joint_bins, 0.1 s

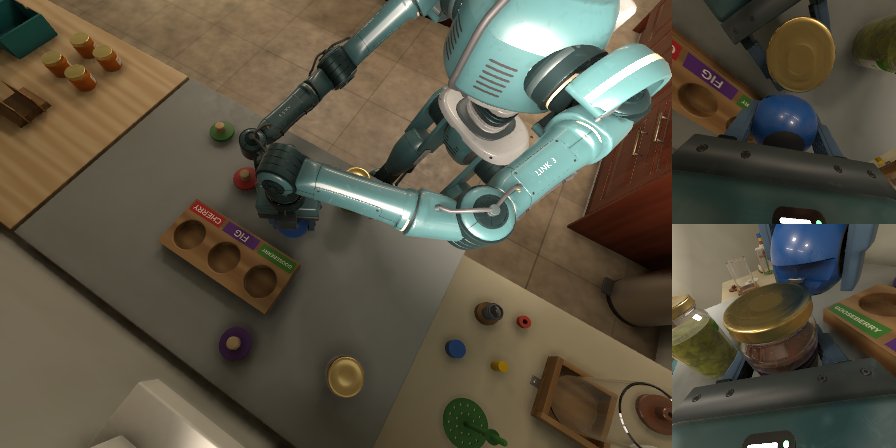R joints 50 6 -39 45 -72 78 -90, 542 49 914, -18 95 -27, 98 18 0, 70. L joints 84 14 -80 59 -99 95 -75, 580 86 975, 0 0 -100, -87 50 0, 66. Torso joints 416. Base. Camera 641 341 1571, -22 -33 -92, -88 47 4

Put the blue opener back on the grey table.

128 128 128 128 128 128 128 135 128 128 128 128 128 128 128 125 128 128 128 128
